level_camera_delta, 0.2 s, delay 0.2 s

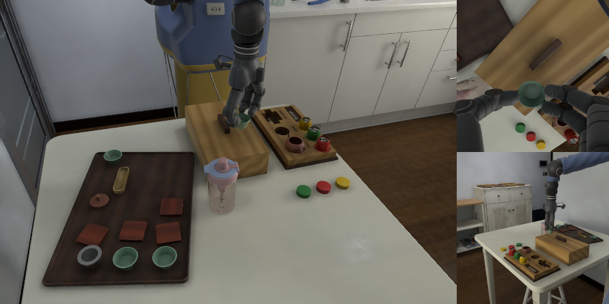R 54 490 766, 1 100 0, 49 0 87, 37, tips 0 -33 159, 15 26 160, -15 25 160. Camera 636, 2 62 78, 100 -3 0

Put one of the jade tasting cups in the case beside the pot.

R577504561501495500485t500505498i500496499m500496499
